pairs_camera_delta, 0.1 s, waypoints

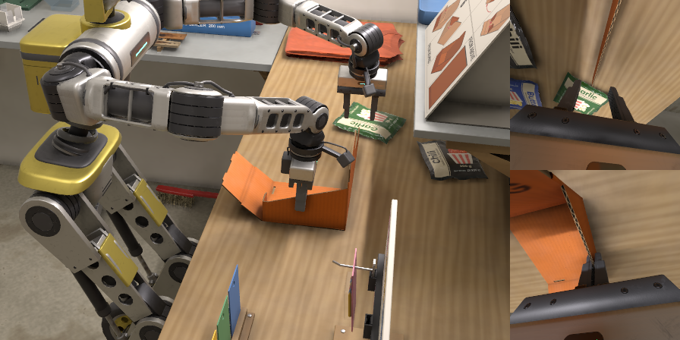R 95 70 1562, -4 84 54, -17 52 -83, 2. L 251 -136 1807, 3 73 69, -98 -10 15, 50. Base. Camera 950, 1 -85 -53

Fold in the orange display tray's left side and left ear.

R: position x=+0 y=+5 z=+5 rotation rx=+0.1 ry=+0.4 rz=+0.3 grip=-2 | L: position x=+4 y=+12 z=+29 rotation rx=+5.5 ry=+0.5 rz=-0.5 grip=+1 | base forward=+0 left=+0 turn_left=+0.0
